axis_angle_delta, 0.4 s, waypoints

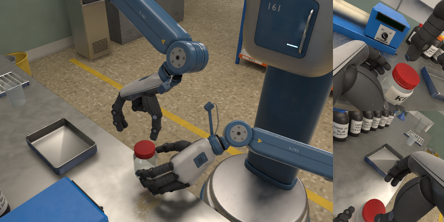R 665 -169 1027, 15 3 -99, 28 -96 2, 85, tips 19 12 177, 34 118 178, 9 118 178, -14 57 87, -31 56 79. L 657 -122 914, 28 -83 -48, -95 -32 0, 97, tips 21 -6 176, 30 -124 178, 6 -124 178, -18 -124 173, -38 -134 152. Camera 1080 351 1589, -58 -55 -60, -69 73 -1

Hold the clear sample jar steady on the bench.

right position: -0.1 -4.5 4.1; rotation: -0.09 -0.79 0.61 25.7; gripper: 9.5; thumb: 0.3 -0.4 0.0; index: 0.0 0.6 0.0; middle: 0.0 0.6 0.0; ring: 0.0 0.0 0.6; little: 0.0 0.0 0.3
left position: -2.1 6.3 2.3; rotation: -0.45 0.54 -0.71 0.2; gripper: 11.3; thumb: 0.0 0.8 0.0; index: 0.0 -0.9 -0.1; middle: 0.0 -0.9 0.0; ring: 0.0 -1.0 0.0; little: -0.1 -1.3 -0.6
